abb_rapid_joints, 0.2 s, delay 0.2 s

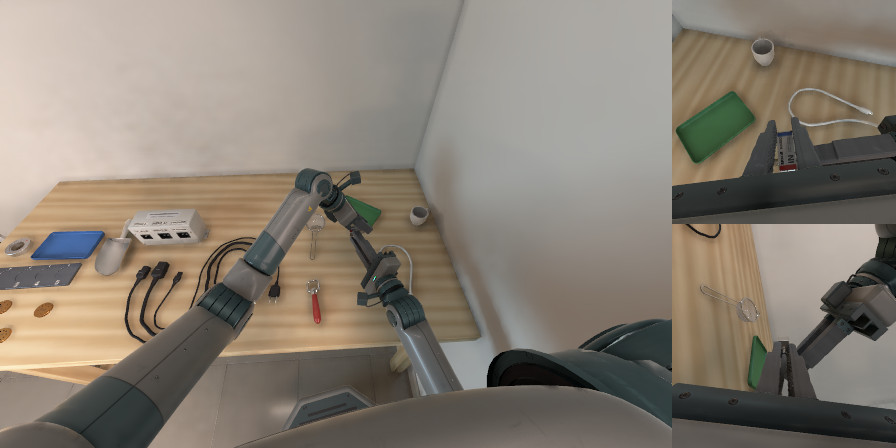R joints -19 5 -6 120 7 -15 107, 552 -187 133, 98 16 -9, 14 -35 93, 11. L joints 40 -8 -44 80 -135 84 -25, 589 -228 133, 3 -59 -81, -98 -17 9, 24. Torso joints 877. Camera 129 -20 747, 62 -15 -77, -24 -97 0
T_ROB_R: MoveAbsJ [-18.9,5.2,-6.4,119.9,7.3,-15.5,107.2], vmax, fine, tool0;
T_ROB_R: g_MoveTo 10.6;
T_ROB_L: MoveAbsJ [40.3,-7.6,-43.8,80.3,-134.9,84.0,-25.4], vmax, fine, tool0;
T_ROB_L: g_MoveTo 23.9;
Set_torso [877.1];

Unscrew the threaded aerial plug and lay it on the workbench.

T_ROB_R: MoveAbsJ [-19.2,-2.8,0.6,119.7,36.1,-19.0,134.8], vmax, fine, tool0;
T_ROB_R: g_MoveTo 25.6;
T_ROB_L: MoveAbsJ [40.3,-7.6,-43.8,80.3,-134.8,83.9,-25.6], vmax, fine, tool0;
T_ROB_L: g_MoveTo 0.0;
